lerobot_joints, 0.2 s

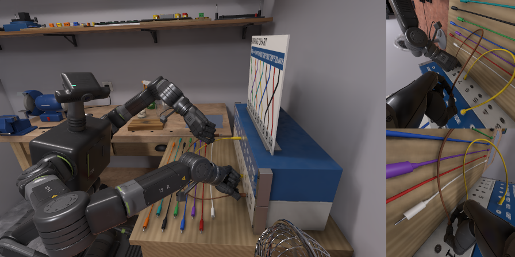R joints 120 41 -102 86 93 -41 -71, 706 -169 35, 80 -16 -58, -3 95 -31, 1, tips 19 35 106, 19 57 108, 7 45 63, -10 43 56, -22 42 51. L joints 136 17 -96 88 80 -62 -27, 622 -14 176, 77 32 -56, -17 94 30, 1, tips 18 -35 107, 19 -56 109, 6 -46 63, -10 -43 55, -22 -42 51. Torso joints 137. Base. Camera 613 -694 513, -9 91 -41, 100 8 -4
{"right_j1.pos": 119.8, "right_j2.pos": 41.4, "right_j3.pos": -101.8, "right_j4.pos": 85.8, "right_j5.pos": 93.2, "right_j6.pos": -40.9, "right_j7.pos": -70.6, "right_grip.pos": 1, "right_thumb_x.pos": 18.9, "right_thumb_y.pos": 35.4, "right_thumb_z.pos": 105.8, "right_index_x.pos": 18.9, "right_index_y.pos": 57.4, "right_index_z.pos": 108.1, "right_middle_x.pos": 6.7, "right_middle_y.pos": 45.2, "right_middle_z.pos": 62.8, "right_ring_x.pos": -9.8, "right_ring_y.pos": 43.3, "right_ring_z.pos": 56.2, "right_little_x.pos": -22.1, "right_little_y.pos": 41.6, "right_little_z.pos": 50.5, "left_j1.pos": 136.1, "left_j2.pos": 16.7, "left_j3.pos": -95.6, "left_j4.pos": 87.7, "left_j5.pos": 80.3, "left_j6.pos": -62.2, "left_j7.pos": -27.1, "left_grip.pos": 1, "left_thumb_x.pos": 18.2, "left_thumb_y.pos": -34.6, "left_thumb_z.pos": 106.9, "left_index_x.pos": 19.3, "left_index_y.pos": -56.3, "left_index_z.pos": 108.7, "left_middle_x.pos": 6.4, "left_middle_y.pos": -45.5, "left_middle_z.pos": 62.9, "left_ring_x.pos": -9.9, "left_ring_y.pos": -43.4, "left_ring_z.pos": 55.4, "left_little_x.pos": -21.8, "left_little_y.pos": -42.4, "left_little_z.pos": 50.8, "t1.pos": 137.5, "forward.pos": 0.0, "left.pos": 0.0, "turn_left.pos": 0.0}

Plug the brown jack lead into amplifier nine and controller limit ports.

{"right_j1.pos": 119.3, "right_j2.pos": 40.6, "right_j3.pos": -101.4, "right_j4.pos": 83.9, "right_j5.pos": 94.0, "right_j6.pos": -41.0, "right_j7.pos": -72.2, "right_grip.pos": 1, "right_thumb_x.pos": 20.7, "right_thumb_y.pos": 55.6, "right_thumb_z.pos": 92.7, "right_index_x.pos": 22.5, "right_index_y.pos": 37.8, "right_index_z.pos": 94.9, "right_middle_x.pos": 6.7, "right_middle_y.pos": 45.2, "right_middle_z.pos": 62.9, "right_ring_x.pos": -9.8, "right_ring_y.pos": 43.3, "right_ring_z.pos": 56.3, "right_little_x.pos": -21.7, "right_little_y.pos": 41.6, "right_little_z.pos": 50.5, "left_j1.pos": 136.0, "left_j2.pos": 16.6, "left_j3.pos": -95.6, "left_j4.pos": 87.5, "left_j5.pos": 80.3, "left_j6.pos": -62.2, "left_j7.pos": -27.2, "left_grip.pos": 0, "left_thumb_x.pos": 19.6, "left_thumb_y.pos": -43.6, "left_thumb_z.pos": 101.9, "left_index_x.pos": 20.4, "left_index_y.pos": -48.3, "left_index_z.pos": 103.8, "left_middle_x.pos": 6.5, "left_middle_y.pos": -45.5, "left_middle_z.pos": 63.0, "left_ring_x.pos": -10.2, "left_ring_y.pos": -42.8, "left_ring_z.pos": 55.7, "left_little_x.pos": -22.1, "left_little_y.pos": -42.4, "left_little_z.pos": 51.2, "t1.pos": 137.4, "forward.pos": 0.1, "left.pos": 0.0, "turn_left.pos": 0.0}
